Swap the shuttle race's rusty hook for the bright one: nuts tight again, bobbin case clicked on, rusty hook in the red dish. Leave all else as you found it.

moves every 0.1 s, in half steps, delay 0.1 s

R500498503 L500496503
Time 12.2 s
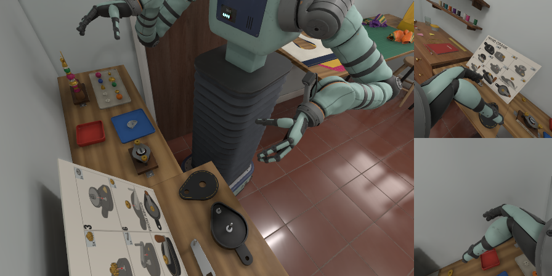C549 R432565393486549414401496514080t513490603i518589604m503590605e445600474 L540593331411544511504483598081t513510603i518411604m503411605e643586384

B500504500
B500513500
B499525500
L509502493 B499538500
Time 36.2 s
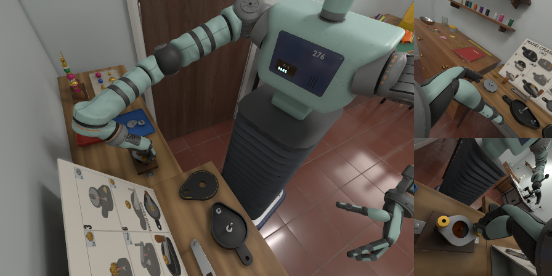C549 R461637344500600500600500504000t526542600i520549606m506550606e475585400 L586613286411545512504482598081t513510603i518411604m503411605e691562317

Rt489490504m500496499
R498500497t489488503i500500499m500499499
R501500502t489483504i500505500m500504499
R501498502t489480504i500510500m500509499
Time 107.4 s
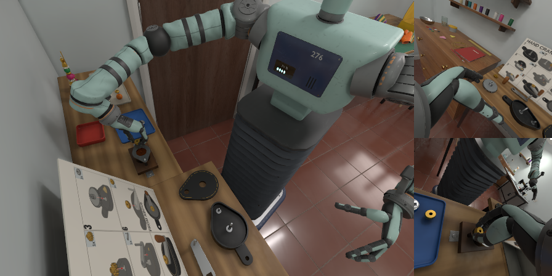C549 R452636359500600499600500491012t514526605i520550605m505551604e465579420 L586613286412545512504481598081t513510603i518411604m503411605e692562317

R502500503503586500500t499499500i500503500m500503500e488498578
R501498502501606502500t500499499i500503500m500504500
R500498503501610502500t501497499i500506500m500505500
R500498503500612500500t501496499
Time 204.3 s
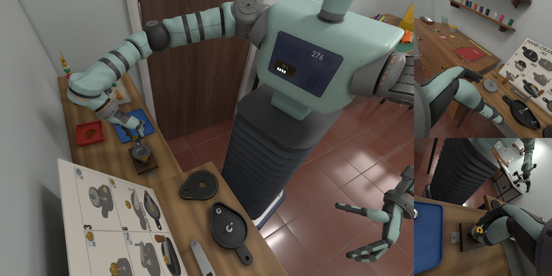C549 R451633360500600500598500482010t513528604i520552605m505550605e464577423 L586613286412545512504481598081t513510603i518411604m503411605e692562317

R505500496500486503500
R501502502
Ri499496499
hold
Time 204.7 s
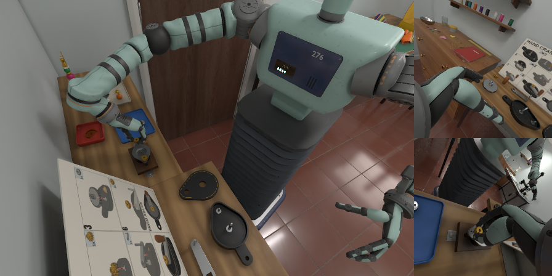C549 R452633358499600500600501491011t513527604i520551605m505550605e465578418 L586613286412545512504481598081t513510603i518411604m503411605e692562317

hold
R501500504
R502502506
R502502506
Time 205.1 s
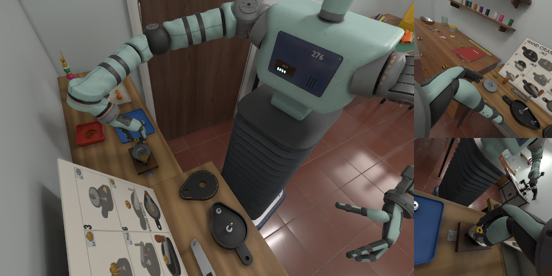C549 R452634359499600500600501491011t513527604i520552605m505550605e465578418 L586613286412545512504481598081t513510603i518411604m503411605e692562317

R501502504
R500502503
R501504502
R501504502
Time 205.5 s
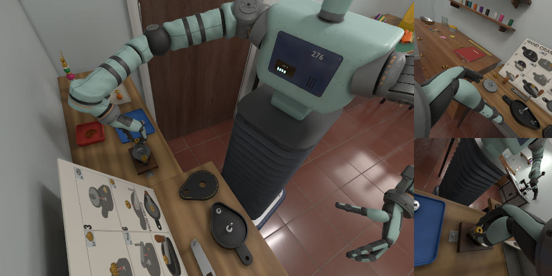C549 R452635359499600500600501491011t513527604i520552605m505550605e465579419 L586613286412545512504481598081t513510603i518411604m503411605e692562317

R501504502
hold
Rt500510497i499495498
Rt500512496i499494498m500495498
Rt500514496m500494498
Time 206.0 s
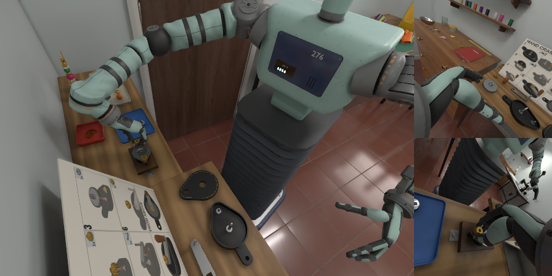C549 R452636359499600500600501491010t513527604i520551605m505550605e466579418 L586613286412545512504481598081t513510603i518411604m503411605e692562317

R501498502500508500500i499494498
R502498503500546497500
R502500503499588498500e486498585
R502498503500604500500
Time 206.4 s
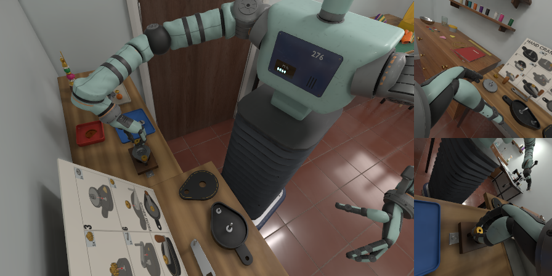C549 R452636359500600501594500467010t512527604i520550604m505549605e465579423 L586613286412545512504481598081t513510603i518411604m503411605e692562317

R502498503500608500500
R501500502498610501500
R500500503498608501500
R500498503497600500500e500456548
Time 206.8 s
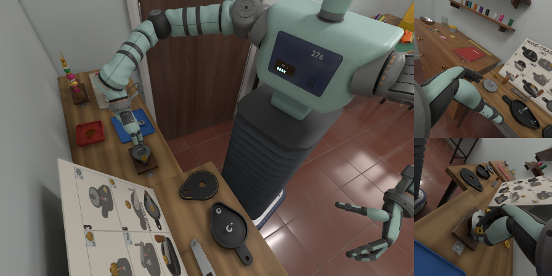C549 R452636359499600502540502408010t511527604i520550604m505550606e464576444 L586613286412545512504482598081t513510603i518411604m503411605e692562317

R501500502497590500500
R503500500499586498500t503514496m500493497
R503500500499586498500e503516508
R501498502498588501500
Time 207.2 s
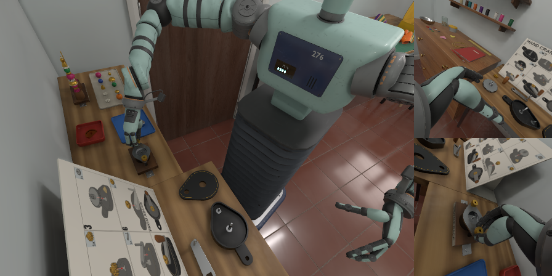C549 R452636359500600501472501404010t510528604i520551604m505550606e464568450 L586613286412545512504481598081t513510603i518411604m503411605e691562317

R501498502498596501500
R501500502498606501500
R500498500501610502500
R500498500501610502500
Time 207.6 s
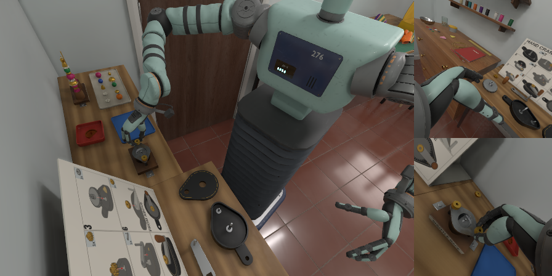C549 R452636359501600500409501458010t511528605i520551605m505550606e464577442 L586613286412545512504481598081t513510603i518411604m503411605e692562317

R501500502501608502500t504514495e501520412
R501500502501600502500t503511497i499495499m500495498
R500498500501566502500t501504499i500498499m500498499
R500498500503520500500t499499500i500501500m500501500
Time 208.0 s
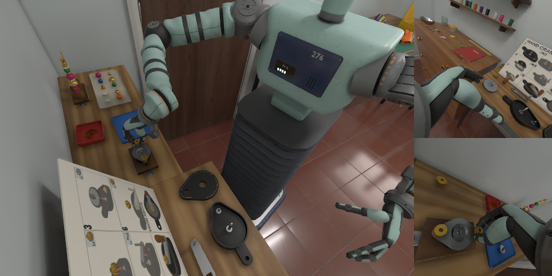C549 R452636359500600499402500522010t512528605i520551605m505550606e464580429 L586613286412545512504481598081t513510603i518411604m503411605e691562317

R500498503503462500500t500499500m500501500
R500500503500414500500t500498500i500502500m500502500
R500498503500394500500t500498500i500503500m500502500
R500496503500390500500t500494499i500506500m500507499e499474582
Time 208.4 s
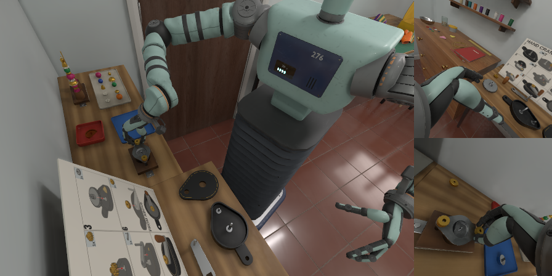C549 R452636359501600500401501485015t511525605i520553605m505552606e464581434 L586613286412545512504481598081t513510603i518411604m503411605e692562317

R500496503500390500500t501495500
R501498502500390500500
R501498502499396498500t501499500
R500496503497404500500t501500500
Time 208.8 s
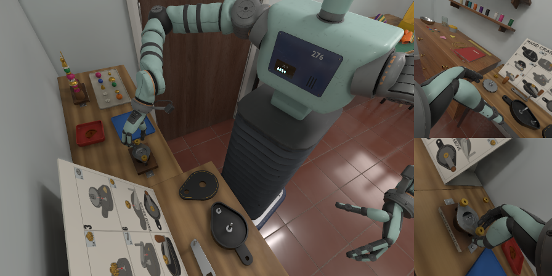C549 R452637359500600502444502417025t512520605i520558605m505559605e464575449 L586613286412545512504481598081t513510603i518411604m503411605e692562317

R497496502497408500500i500500501
R496496501499410498500m500499500
R497494500499408498500
R500494500499400498500
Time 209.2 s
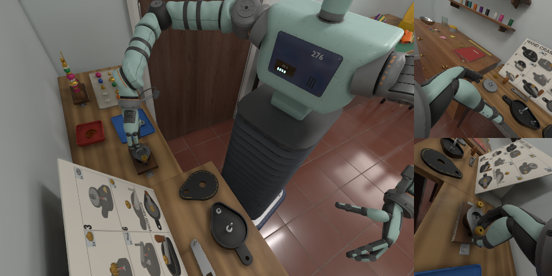C549 R452636359500600501520501402025t513520604i520558606m505558605e464573449 L586613286412545512504481598081t513510603i518411604m503411605e692562317

R503496500499392498500
R503496500499390498500
R503496500500390500500t500504500i500495500m500497500
R503496500500390500500t500505500i500494500m500496500
